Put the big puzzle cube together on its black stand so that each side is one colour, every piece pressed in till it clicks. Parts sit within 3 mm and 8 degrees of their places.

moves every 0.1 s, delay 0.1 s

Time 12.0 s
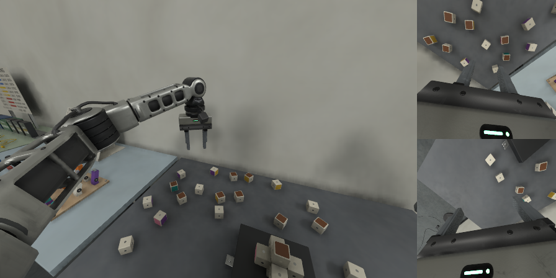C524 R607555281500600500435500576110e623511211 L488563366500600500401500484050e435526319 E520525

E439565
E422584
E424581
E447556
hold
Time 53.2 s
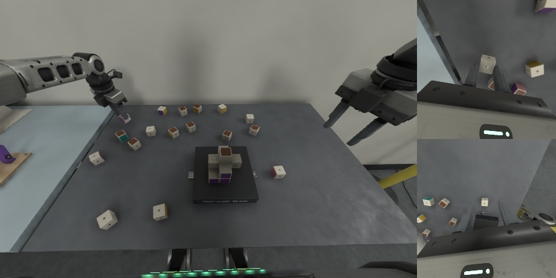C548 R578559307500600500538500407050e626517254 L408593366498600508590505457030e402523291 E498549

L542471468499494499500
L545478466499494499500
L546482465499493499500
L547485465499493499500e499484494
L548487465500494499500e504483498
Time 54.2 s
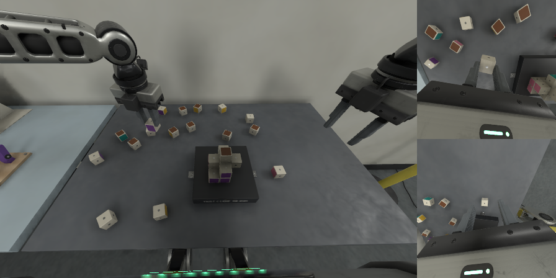C548 R578559307500600500538500407050e626516254 L457572329499600507598503480030e399504285 E498549

L549498464499494499500e528487513
L549499464500493499500
L548499463500493499500
L548499463499494499500
L548500465499494499500
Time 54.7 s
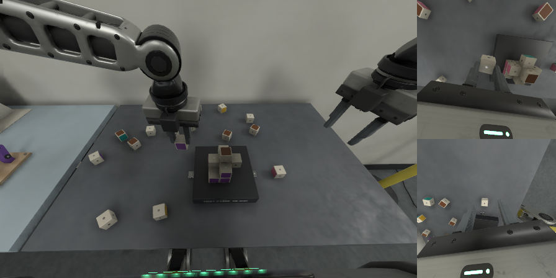C548 R578558306500600500538500407050e626516254 L483570309499600506600502493030e415497292 E498549

L542501469500494499500e541490508
L533501475500495499500e534492504
L518505486e519499503
L506510496e507504503
L500508500
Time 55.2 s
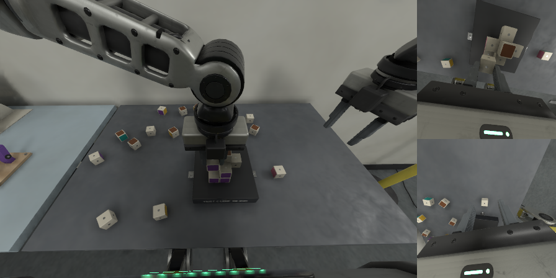C548 R578559307500600500538500407050e626516254 L502572295499600506600501501030e435493296 E498549

hold
hold
L501511502
L501522504
L502521504
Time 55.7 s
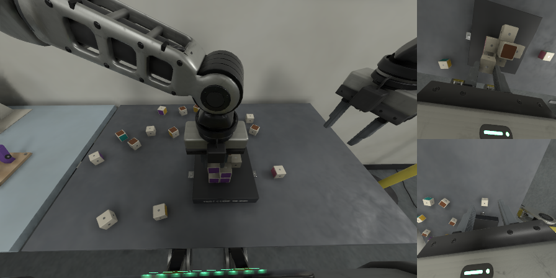C548 R578559307500600500538500407050e626516254 L503575295500600506600500501030e436495297 E498549

L502513503501500499500
L501507501
L501504500500500500515
L501502500500500500508
hold
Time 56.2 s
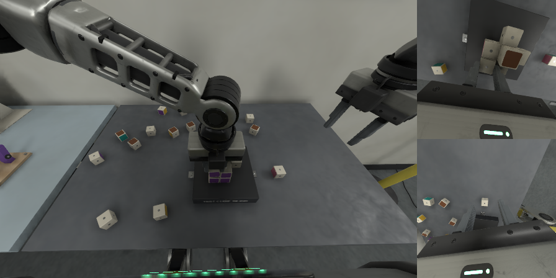C548 R578559307500600500538500407050e626516254 L503582296500600506600500502039e437499299 E498549

hold
L499500500499500500500
L498498500496500500500
L496496501494500500500
L488497502496500500500
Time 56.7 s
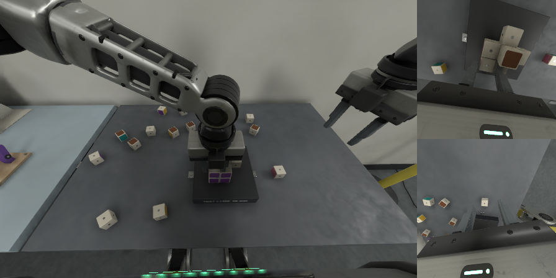C548 R578559307500600500538500407050e626516254 L503582296500600504600500501038e436500299 E498549

L482500502
L486505501
L495509500e499501500
L499507500
L500506500
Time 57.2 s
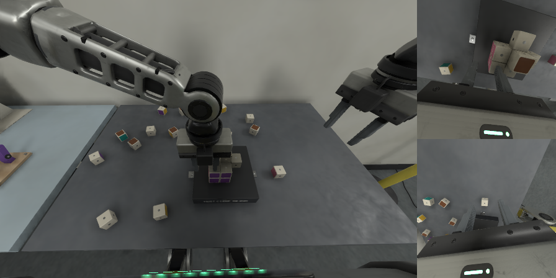C548 R578559307500600500538500407050e626516254 L498582297501600500600499501038e430501299 E498549

hold
hold
L500498500
L497489500500499501500
L487477503500495501500
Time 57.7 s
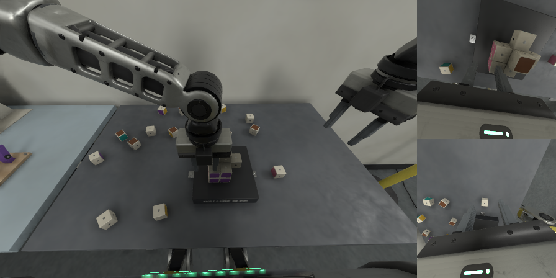C548 R578559306500600500538500407050e626516254 L497582297501600500600499502038e430500298 E498549

L472472505500489501512
L456478507500484500500
L445485507500481500500e446493473
L440491505500479500500e445497467
L439494503500479501500e446503463
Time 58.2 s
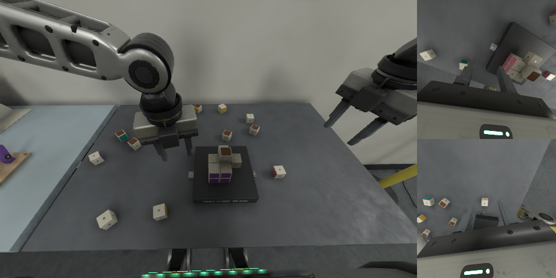C548 R578559307500600500538500407050e626516254 L480571300501600500597499523050e411495289 E498549

L438496501499479501500e448510459
L437498499499478501500e451515455
L437500496500478501500e455520451
L438500493500479501500e460525448
L439500490500479501500
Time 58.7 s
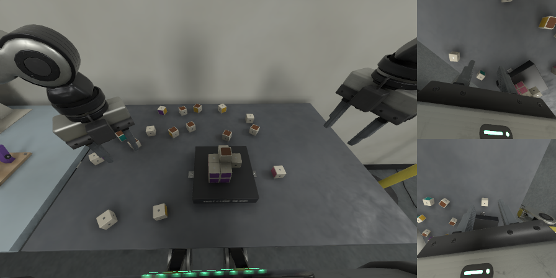C548 R578559307500600500538500407050e626516254 L446569300501600500580499560050e383502266 E498549

L439501489500478501500
L440501487500479501500
L443500485500480501500
L453500486499483501500
L466500490499488501500
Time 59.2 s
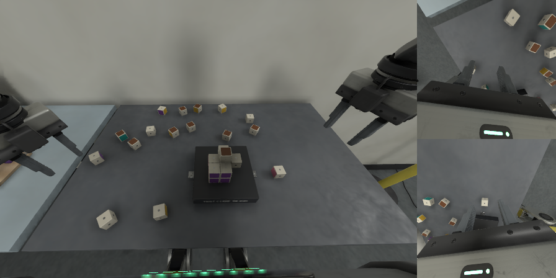C548 R578559307500600500538500407050e626516254 L412569292501600501548499588050e370522236 E498549

L482500495499494501500
L493500498500498501500
hold
hold
B499500499
B491500491
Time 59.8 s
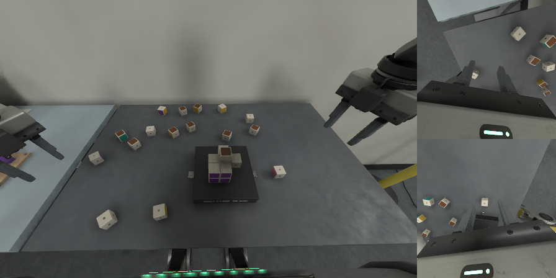C548 R578559307500600500538500407050e626516254 L405569290501600500541500591050e369529229 E498549

B476500477
L501499499 B460501463
R501499497 B451502454
R501499498500501500500 B449503452
R500500500 B454502456
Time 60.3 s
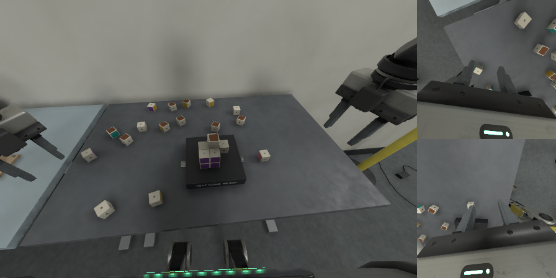C548 R578559307500600500538500407050e626516254 L405569290500600500541500591050e369529229 E498549

B465501467
B481500482
R499501503 L499501502
hold
hold
